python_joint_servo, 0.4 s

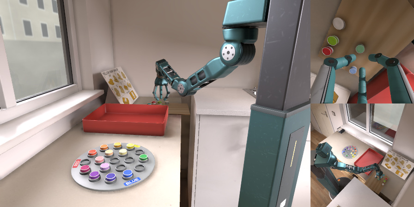R joints 2 50 70 -20 -86 -152, 664 -59 901, -1 0 -100, -82 57 1, 37, tips 0 -27 153, 24 14 153, -23 13 153. Torso joints 584. Base. Camera -394 735 1239, 79 -55 -27, -58 -82 -1
arm.servo_j([0.036, 0.879, 1.230, -0.355, -1.505, -2.660])
arm.gripper.move(0.037)
arm.move_thumb(0.000, -0.027, 0.153)
arm.move_index(0.024, 0.014, 0.153)
arm.move_middle(-0.023, 0.013, 0.153)
torso.move(0.584)
base.move(0.000, 0.000, 0.000)

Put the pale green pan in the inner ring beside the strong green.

arm.servo_j([0.065, 0.861, 1.146, -0.356, -1.401, -2.621])
arm.move_index(0.023, 0.013, 0.153)
arm.move_middle(-0.023, 0.014, 0.153)
